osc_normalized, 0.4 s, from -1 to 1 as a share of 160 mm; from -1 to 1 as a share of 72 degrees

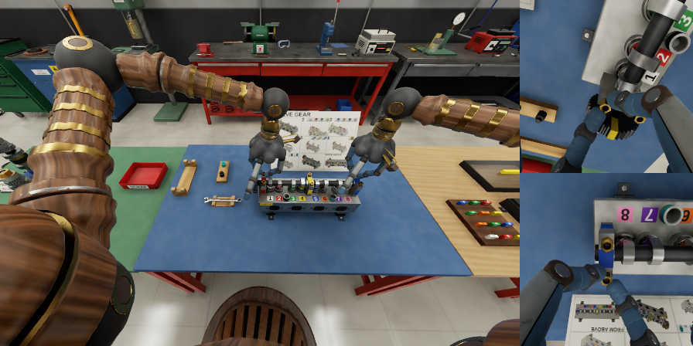R 628 -285 179, 0 0 -100, 57 82 0, 8, tips 0 -14 179, 138 0 165, 0 14 178, -140 0 163. L 567 78 178, -2 9 -100, -26 -96 -8, 10, tips 0 15 178, 137 0 165, 0 -15 178, -139 0 163. Base. Head 10 48. Camera 115 12 690, 65 12 -75, 18 -98 0

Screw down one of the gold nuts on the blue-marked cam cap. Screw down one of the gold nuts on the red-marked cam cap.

[0.001, 0.002, 0.001, -0.001, -0.001, -0.583, 1.00, 0.000, 0.006, -0.003, -0.066, 0.000, 0.041, 0.000, 0.000, 0.000, 0.044, 0.000, 0.031, 0.002, 0.002, 0.001, -0.006, 0.038, -0.431, 1.00, 0.000, 0.010, 0.010, -0.033, 0.000, 0.019, 0.006, 0.003, -0.001, 0.059, 0.000, 0.038, 0.000, 0.000, 0.000, 0.000, 0.000]
